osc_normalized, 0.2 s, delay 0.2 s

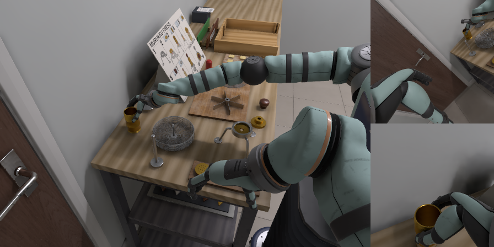R 790 -144 77, 49 41 -77, 64 -77 0, 51, tips 13 5 105, 20 68 106, 6 70 106. L 381 260 319, 0 0 -100, -100 0 0, 81, tips 13 10 103, 18 -89 104, 3 -90 105. Base. Camera 370 502 709, 22 -70 -68, -96 -29 -2

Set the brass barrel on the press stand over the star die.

[0.000, 0.000, 0.000, 0.000, 0.000, 0.000, 0.20, 0.007, 0.059, -0.012, -0.006, -0.037, -0.006, -0.006, -0.029, -0.009, 0.000, 0.000, 0.000, 0.000, 0.000, 0.000, -1.00, 0.000, 0.000, 0.000, 0.000, 0.000, 0.000, 0.000, 0.000, 0.000, 0.000, 0.000, 0.000]
